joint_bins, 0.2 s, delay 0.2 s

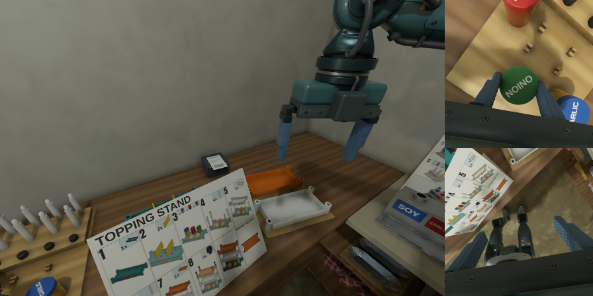R joints 133 41 -102 105 -55 98 -117, 383 -163 1264, 0 0 -100, 0 -100 0, 110. L joints 75 107 -113 118 50 -49 80, 260 541 894, 21 26 -94, 77 -64 -1, 56. Torso joints 480. Base. Camera 119 1 1431, 86 1 -51, 1 -100 0

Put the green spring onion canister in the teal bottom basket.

128 128 128 128 128 128 128 255 128 135 140 135 137 119 119 107 128 128 128 128
